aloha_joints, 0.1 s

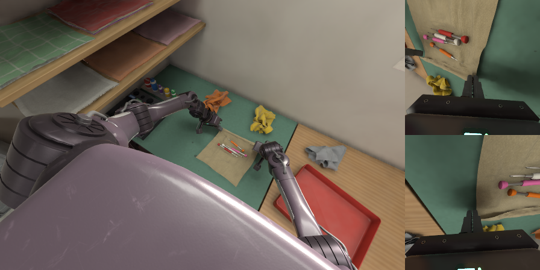R joints 25 0 -43 52 -4 -47 42, 588 -8 29, 45 9 -89, -10 99 5, 2. L joints 34 32 -46 44 -47 2 76, 574 243 35, 33 -49 -81, 1 86 -51, 2. Torso joints 915. Base. Head 35 59. Camera 112 41 809, 41 29 -86, 57 -82 0
[0.596, 0.566, -0.801, 0.775, -0.827, 0.036, 1.319, 0.02, 0.443, 0.008, -0.749, 0.903, -0.074, -0.814, 0.735, 0.02, 0.915, 0.000, 0.000, 0.000, 0.608, 1.037]

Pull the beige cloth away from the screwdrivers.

[0.594, 0.556, -0.803, 0.755, -0.799, 0.029, 1.311, 0.03, 0.448, 0.001, -0.760, 0.864, -0.037, -0.777, 0.740, 0.03, 0.915, 0.000, 0.000, 0.000, 0.608, 1.037]
